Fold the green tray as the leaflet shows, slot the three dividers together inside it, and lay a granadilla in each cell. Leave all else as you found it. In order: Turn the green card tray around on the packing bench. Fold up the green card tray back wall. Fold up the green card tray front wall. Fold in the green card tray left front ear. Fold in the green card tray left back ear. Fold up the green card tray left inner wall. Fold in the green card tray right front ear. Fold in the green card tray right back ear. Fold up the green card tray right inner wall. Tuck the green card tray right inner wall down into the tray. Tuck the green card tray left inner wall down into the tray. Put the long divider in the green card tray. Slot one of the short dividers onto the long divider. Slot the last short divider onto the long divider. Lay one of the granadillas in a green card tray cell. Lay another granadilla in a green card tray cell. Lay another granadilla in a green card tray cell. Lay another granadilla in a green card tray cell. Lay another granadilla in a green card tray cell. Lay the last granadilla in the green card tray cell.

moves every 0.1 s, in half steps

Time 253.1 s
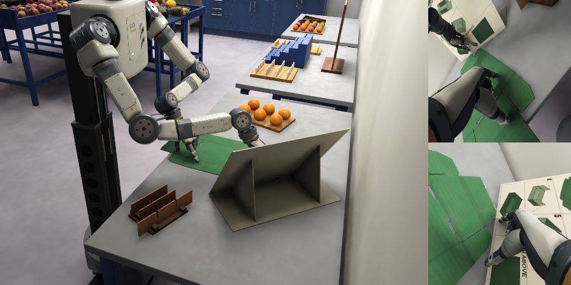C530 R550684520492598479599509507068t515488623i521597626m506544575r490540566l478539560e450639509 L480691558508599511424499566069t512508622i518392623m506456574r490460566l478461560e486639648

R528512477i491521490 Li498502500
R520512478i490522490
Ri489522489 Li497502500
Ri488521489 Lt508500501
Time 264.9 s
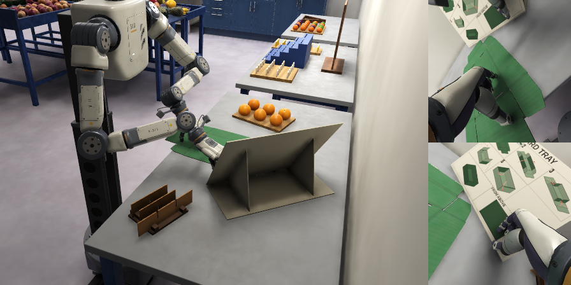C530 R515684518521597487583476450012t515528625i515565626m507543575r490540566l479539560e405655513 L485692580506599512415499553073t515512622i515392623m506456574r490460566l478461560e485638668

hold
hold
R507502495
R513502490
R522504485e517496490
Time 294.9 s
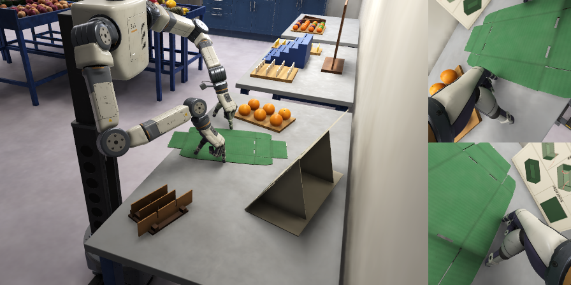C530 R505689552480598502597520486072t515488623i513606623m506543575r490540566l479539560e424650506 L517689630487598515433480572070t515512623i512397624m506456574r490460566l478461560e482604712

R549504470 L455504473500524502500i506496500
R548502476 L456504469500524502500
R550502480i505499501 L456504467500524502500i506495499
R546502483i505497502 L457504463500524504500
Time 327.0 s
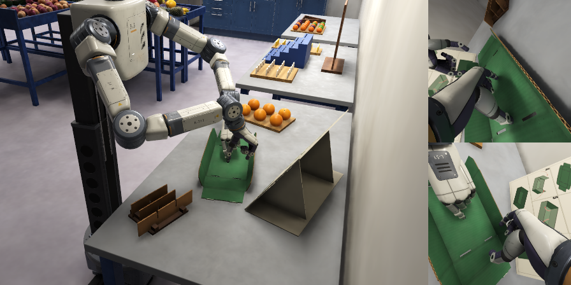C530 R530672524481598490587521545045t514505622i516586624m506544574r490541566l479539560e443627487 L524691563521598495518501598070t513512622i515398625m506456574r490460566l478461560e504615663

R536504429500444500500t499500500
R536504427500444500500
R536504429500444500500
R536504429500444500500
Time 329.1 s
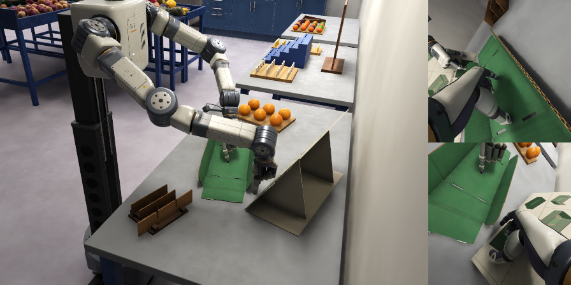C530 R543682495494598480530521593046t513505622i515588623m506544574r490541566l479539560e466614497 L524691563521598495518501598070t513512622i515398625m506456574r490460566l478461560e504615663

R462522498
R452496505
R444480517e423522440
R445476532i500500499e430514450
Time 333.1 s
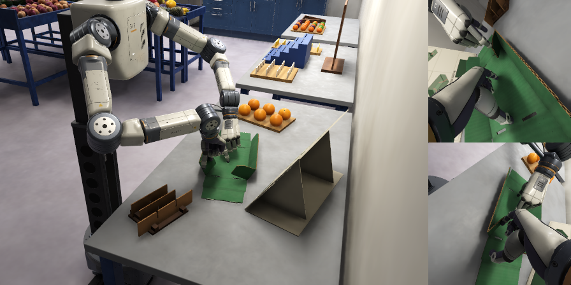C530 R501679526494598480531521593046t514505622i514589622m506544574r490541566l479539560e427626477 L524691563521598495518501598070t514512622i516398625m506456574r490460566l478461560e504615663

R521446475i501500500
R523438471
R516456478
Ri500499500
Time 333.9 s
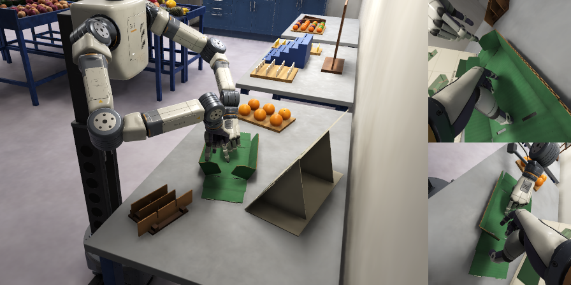C530 R504668522494598480531521593046t515505622i515589622m506544574r490541566l479539560e429622475 L524691563521598495517501598070t514512622i516398625m506456574r490460566l478461560e504615663

hold
R511504475506496499500t500504496i500493490
R518504446514488496500t501509488i501490485 Li500511502
R526506408524480495500t500505491i500496492
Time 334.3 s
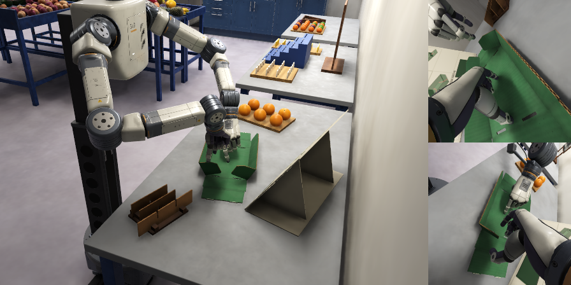C530 R505668518495599484528517595037t515510617i515580613m506544574r490541566l479539560e428621474 L524691563521598495517501598070t513512622i515398625m506456574r490460566l478461560e504615663

R531512388530474495500t500503492i501498494
R533530385530474495500t500502499i500498499
R531552402526478495500t500508500i501491497m500500498r500500498l500500498
R519576441516486496500t500502500i500499500m500500499r500499500l499500500
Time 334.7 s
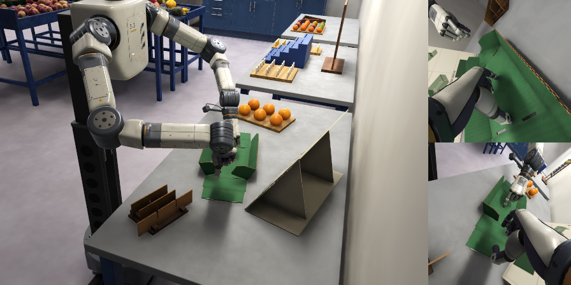C530 R510673498500600503512497599030t515515611i516576608m506544574r490541565l479539559e432620475 L524691563521598495518501598070t513512622i515398624m506456574r490460566l478461560e504615663

R511586475t500507497i501495497m500500498r500500499l500500499
R504580496t500498496i499504499m500500501r500500501l500500501
R502558500
R504534500
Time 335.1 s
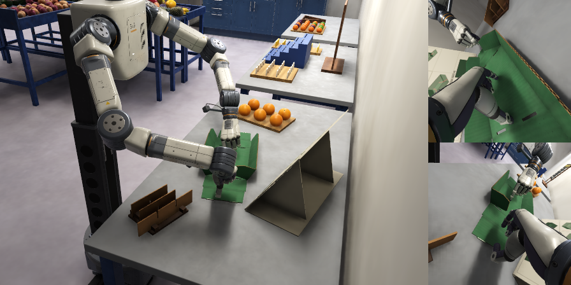C530 R511687495501600506510494599028t516517607i516577607m506543574r490540565l478539559e435624480 L524691563521598495518501598070t513512622i515398624m506456574r490460566l478461560e504615663

hold
hold
hold
hold
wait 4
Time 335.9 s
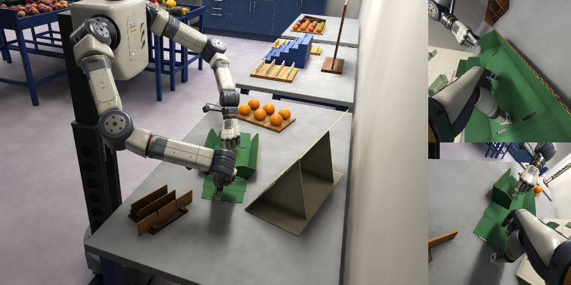C530 R511688495501600505510495599030t516516607i516578607m506544574r490540566l478539559e436625480 L524691563521598495518501598070t513512622i515398624m506456574r490460566l478461560e504615663

R502522500500496502500
R502538500500492502500
R502546502
R504538502
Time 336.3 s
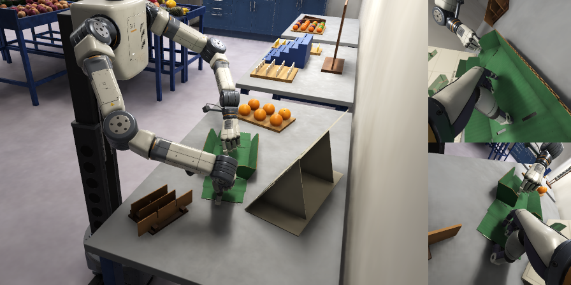C530 R511694495500600505506495600030t516516607i516578607m506544574r490540566l478539559e438626483 L524691563521598495518501598070t513512622i515398624m506456574r490460566l478461560e504615663

R505524506
R505512511
R506512519 Li501511503
R507512523504500500500i500501501
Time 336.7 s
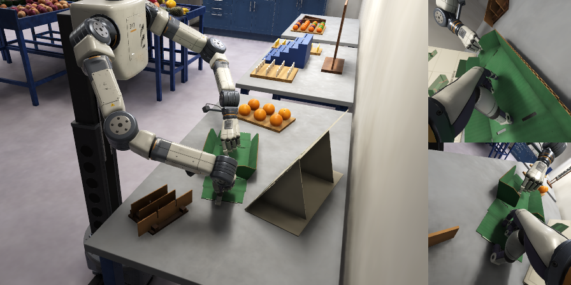C530 R511695497501600505507495600031t516515607i516578607m506544574r490540566l478539559e438627484 L524691563521598495518501598070t513512622i515398625m506456574r490460566l478461560e504615663

R506508515514500498500
R505506509528498499500t500501500
R505502507536498500500
R505500507538498500500
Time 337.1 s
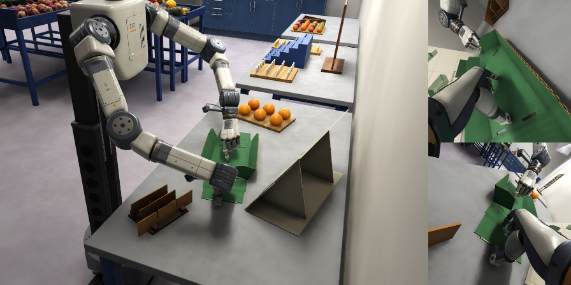C530 R512694498502598521506479598033t516513608i516579608m506544574r490540566l478539559e440627485 L524691563521598495518501598070t513512622i515399625m506456574r490460566l478461560e504615663

R505498507538500500500t500503499
R505496507534500500500
R505490507522498499500t499504499
R505480507t499505499 Li501510502
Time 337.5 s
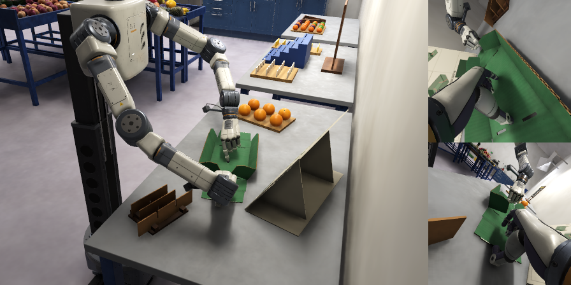C530 R511691498502593537506463593033t516513608i516579608m506544574r490540566l478539559e446626488 L524691563521598495518502598070t514512622i515399625m506456574r490460566l478461560e504615664

R505468511502498500500
R506458515t499506498e469498475
R506450521e469496475
R507444529t499505498e471496477 Li501510502
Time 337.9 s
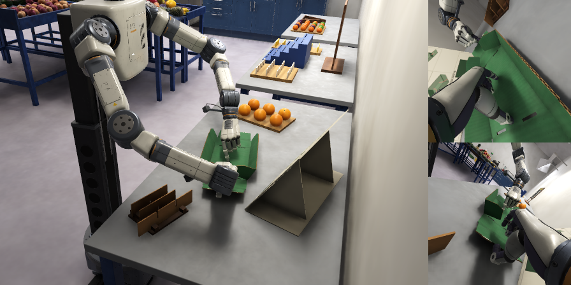C530 R512683499502593537505463593030t516517607i516579608m506544574r490540566l478539559e442626484 L524691563521598495518502598070t514512622i515399625m506456574r490460566l478461560e504615664

R511434543
R512428555
R516432571
R517440579t500500499
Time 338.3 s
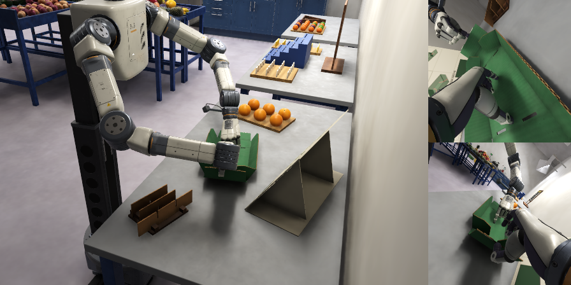C530 R513669511502593537505463593028t515519606i516579608m506544574r490540566l478539559e437625481 L524691563521598495517502598070t514512622i516399625m506456574r490460566l478461560e504615664

R518458585498500500500t500499500
R518472585494500501500
R518488585492500501500t500498501
R517498577492500501500t500498501
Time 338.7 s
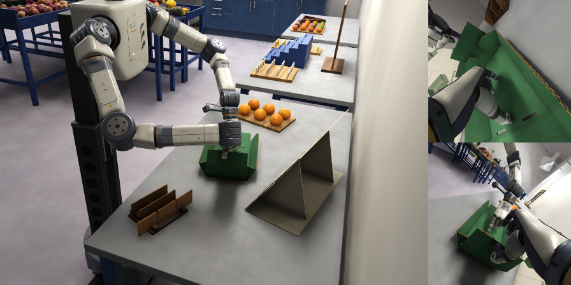C530 R516663527502595532505468594029t516517607i516579608m506544574r490540566l478539559e437627483 L524691563521598495517502598070t514512622i516398625m506456574r490460566l478461560e504615663

R512504551e509502509
Rt500498500e504498502
hold
hold
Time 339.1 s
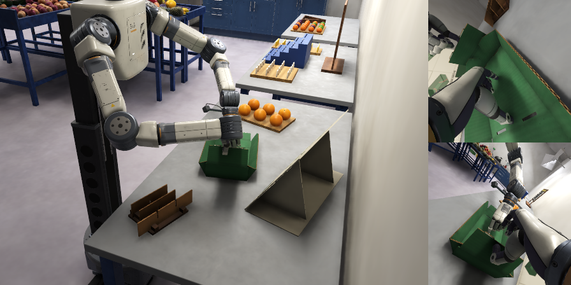C530 R516663532502595531505469595031t516515607i516579608m506544574r490540566l478539559e439627484 L524691563521598495517501598070t514512622i516398625m506456574r490460566l478461560e504615663

hold
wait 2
R506506499
Li500510502
R506504499
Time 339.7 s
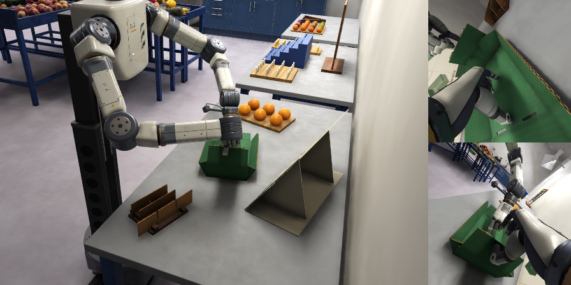C530 R517664532502595531505469595031t516515607i516579608m506544574r490540566l478539559e439628484 L524691563521598495517501598070t514512622i516398625m506456574r490460566l478461560e504615663

hold
Rt500501500
hold
hold
R500502468496504502500t499494509i499509513 L503512508t502487503i500517500
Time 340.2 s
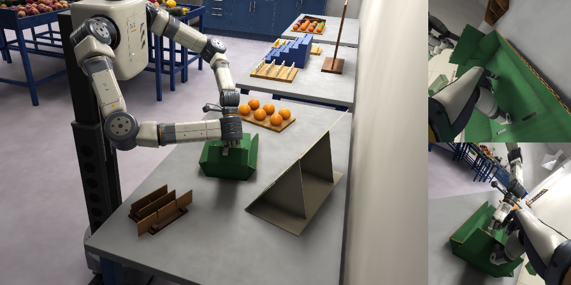C530 R517664532502595531505469595031t516515607i516579608m506544574r490540566l478539559e439628484 L524691563521598495518501598070t514512622i515398625m506456574r490460566l478461560e504615663

R497502438492508503500t498488515i499507514 L503490508i500514498e507486505
R493502418488508501500t498492512 L505450506t502488502i501510500e514468515
R490498427490502501500t497499505i500502503 L504410502i501503498e518452520
R491478453t498504500 L511390511502496502500t500497500i500500499e519442528
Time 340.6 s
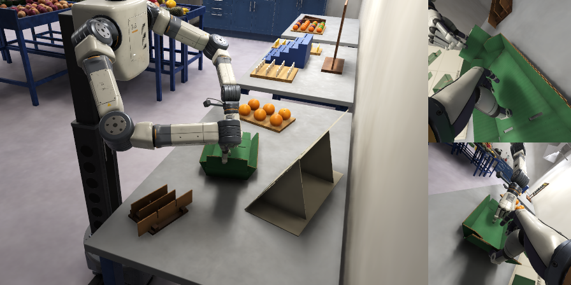C530 R516664518502597525509475596045t514506622i515587622m506544574r490540566l478539560e435624480 L524683564521598496517500599051t516499625i515411624m506456574r490460566l478461560e506610666

R497460490496500498500t501500500 L523398526504494504500t500497499
R512474551485504490500 L548438549509492509500t500491499i500506500
R526502600472508483500t500497500 L570472568513490511500t500479500i501520498m500500497r500499498l501499498
R531526631465510478500t500499500 L586498585516486514500t500501499i500499500m500501500r500499500l501500500
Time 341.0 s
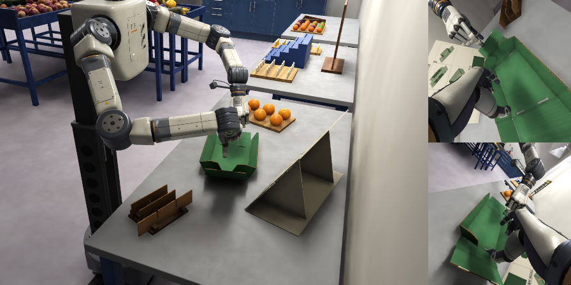C530 R517660524508598516510483598045t514506622i515589622m506544574r490540566l478539560e435624479 L532669573517599503512495599036t515489624i515420623m506456574r490460566l479461559e508601672

R531534629465510478500t499500500 L586500587516486514500t499506498m500500501
R523566594476508483500 L586500585516486512500t498510497r500500501l500500501
R512598553487504489500t501500500 L584502581516486512500e503484506
R504618518 L584510579516486512500
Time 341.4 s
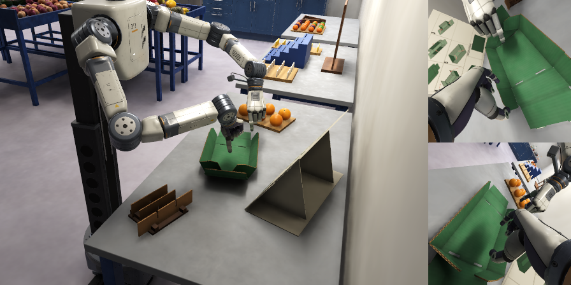C530 R522672543520598497515500599045t514506622i515589622m506544574r490540566l478539560e439630486 L548669590507599514503486599045t514494622i515412623m506456575r490460566l479461560e508598675

R500608504 L577520572514488513500t499500500
R500584498 L550546549509492507500t499500500
R498562500 L525568527506496503500
R500542500 L505570507
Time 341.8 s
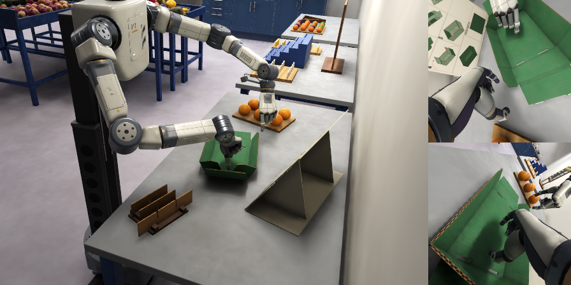C530 R522689543520598497515500599046t515506622i515589622m506544574r490540566l478539560e437635491 L559677601499598520498480598045t513495621i515412623m506456575r490460566l479461560e508601672

R500532500 L502552502
R500526498t501500500 L500528498
R498532498t501500500
R500534498t501500500i501499500
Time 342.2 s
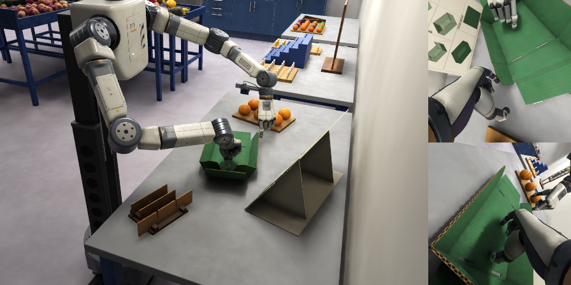C530 R522691544522598497515500599046t515505621i514589622m506544574r490540566l478539560e437636492 L558683602500598521498479598045t513495621i515412623m506456575r490460566l479461560e508605669

R500534496t500501500
Rt500501500
Rt499501500
Rt499501500
Rt498503500
Ri501499501
Rt497504499
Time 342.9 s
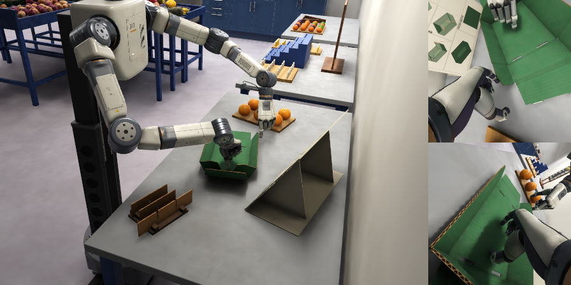C530 R522691544522598496515500599046t515505621i514589622m506544574r490540566l478539560e437636492 L558683602500598521498479598045t513495621i515412623m506456575r490460566l479461560e508605669

Rt498505499
Rt498506499i502499502
Rt498506499i502498502
Rt499506499i502497502
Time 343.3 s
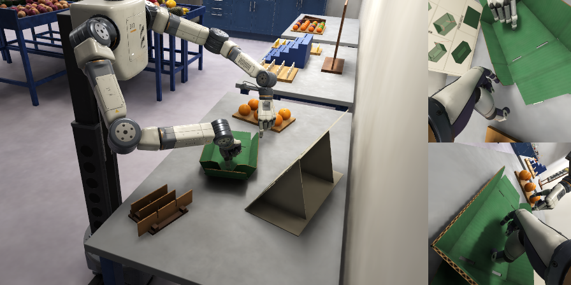C530 R522691544522598498515498599042t512509620i514589622m506544574r490540566l478539560e437636492 L558683601500598521498479598045t513495621i515412623m506456575r490460566l479461560e508605669

hold
Rt500505499 L508506499
Rt500503500 L512508499
Ri502498501
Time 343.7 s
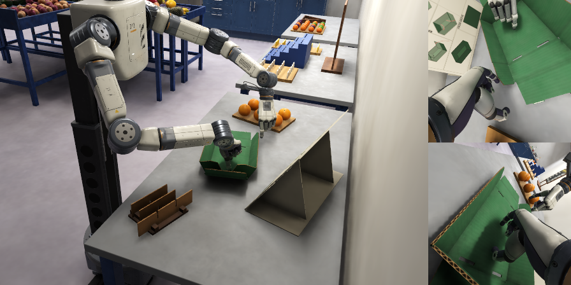C530 R523691544522597500514497599038t512513619i515588623m506544574r490540566l478539560e437636492 L559683601500598521498479598045t513495621i515412623m506456575r490460566l479461560e508605669

Rt501499500
Rt501499500
hold
hold
Rt500498501i502499501 L503512506
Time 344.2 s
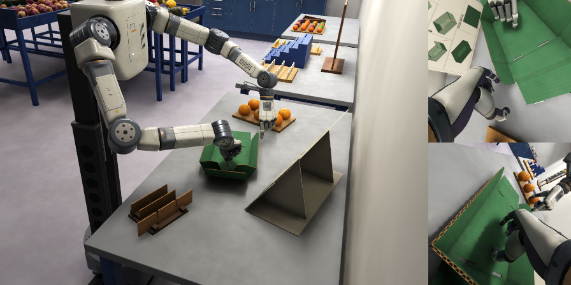C530 R523691544522597500514497599038t512513619i515588622m506544574r490540566l478539560e437636492 L559684601500598521498479598045t513495621i515412623m506456575r490460566l479461560e508605668

L498524514500498500500
Rt500497501 L484520520e493498531
L466498516
Rt500498500i502500501 L452476505
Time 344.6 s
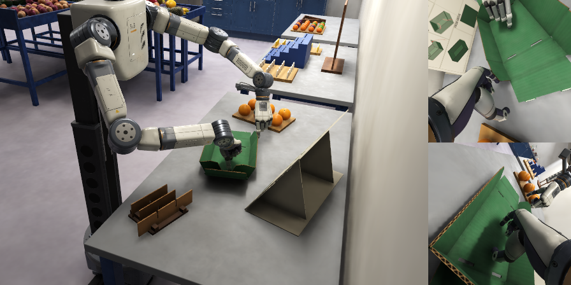C530 R523691544522598499515497599039t512512619i515587622m506544574r490540566l478539560e437636492 L554685605500598521497479598045t513495621i515412623m506456575r490460566l479461560e507605673

Rt500497501 L443468490
Ri502501502 L444468470
Ri502502502 L454470449
R497532494 L466480433i500499499
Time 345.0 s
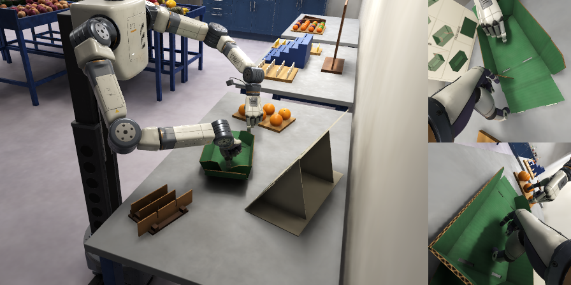C530 R523691544522597500515497599039t512511620i515586623m506544574r490540566l478539560e437636492 L543678599500598521497479598045t513495621i515413623m506456575r490460566l479461560e506601679

Rt500497500i502503501 L481490426i500498499e517496452
L496502426e515502442
Rt500496500 L508510431e513506438
Ri502503501 L517516442i500497500e509510441
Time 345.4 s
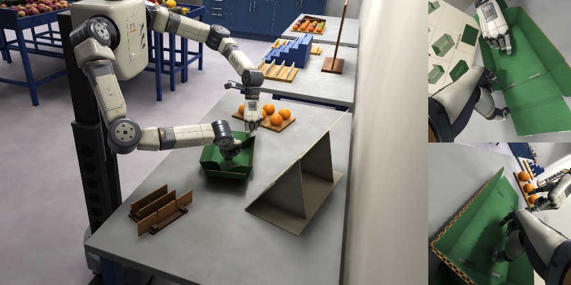C530 R523691544522597500515497599039t512511619i515587623m506544574r490540566l478539560e437636492 L542678585500598521497479598045t513495621i515413622m506456575r490460566l479461560e509601669

Ri502504501 L525520455
L519504476t501500500
L506476497i500498500
Rt498497501 L485452526
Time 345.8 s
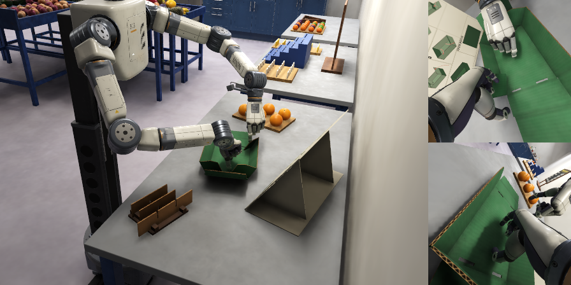C530 R523691544522597500515496599039t512512619i515587623m506544574r490540566l478539560e437636492 L543676581500598521497479598046t513495621i515411622m506456575r490460566l479461560e510601663

Rt500497500 L461446549
Ri503504500 L437462566i500500501
Rt500497500i503505500 L420488576i500502500e475478599
Rt499498501 L411508581i500502500e467486598
